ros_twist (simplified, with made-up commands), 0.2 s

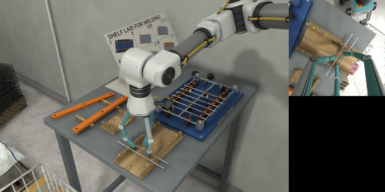R 458 -395 41, 0 0 -100, 66 75 0, 33, tips 0 -7 199, 27 16 199, -27 16 200. Base. Camera 468 233 640, -3 -84 -55, -100 5 -3

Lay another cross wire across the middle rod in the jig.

twist: {linear: {x: 0.001, y: -0.002, z: -0.032}, angular: {x: 0.00, y: 0.00, z: 0.00}}
gripper: {position: 0.033}
thumb: {thumb_x: 0.000, thumb_y: 0.000, thumb_z: 0.000}
index: {index_x: 0.000, index_y: 0.000, index_z: 0.000}
middle: {middle_x: 0.000, middle_y: 0.000, middle_z: 0.000}
cmd_vel: {linear: {x: 0.000, y: 0.000}, angular: {z: 0.00}}
